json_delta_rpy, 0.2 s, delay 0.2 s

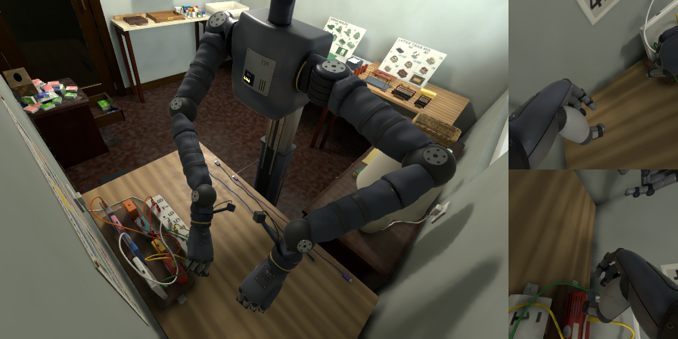R 562 228 104, 44 -8 -90, 34 94 8, 11, tips 18 28 107, 18 66 108, 6 43 74, -10 40 66, -21 39 60. L 521 413 200, -1 0 -100, -100 2 1, 15, tips 15 -25 124, 15 -69 126, 6 -43 74, -10 -40 66, -21 -39 59. Base. Camera 708 497 856, -56 -42 -72, -69 71 12

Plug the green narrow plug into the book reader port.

{"right": {"position": {"x": 4.0, "y": -1.2, "z": -8.3}}}
